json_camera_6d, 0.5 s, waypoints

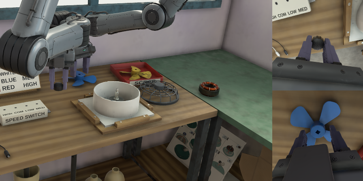R -244 -81 1640, -11 90 42, 66 -25 71, 60. L -255 -19 1249, -11 90 43, 98 2 21, 30. Base. Camera 696, 11 -90 -43
{"right": {"position": [-0.244, -0.081, 1.640], "rotation": [-0.746, -0.355, 0.564, 0.657, -0.255, 0.709], "gripper": 0.060}, "left": {"position": [-0.255, -0.019, 1.249], "rotation": [-0.181, -0.440, 0.879, 0.978, 0.016, 0.209], "gripper": 0.030}, "base": [0.000, 0.000, 0.000]}

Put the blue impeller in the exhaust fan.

{"right": {"position": [-0.245, -0.070, 1.644], "rotation": [-0.746, -0.356, 0.563, 0.657, -0.255, 0.709], "gripper": 0.060}, "left": {"position": [-0.255, -0.019, 1.248], "rotation": [-0.181, -0.440, 0.879, 0.978, 0.017, 0.210], "gripper": 0.001}, "base": [0.000, 0.000, 0.000]}
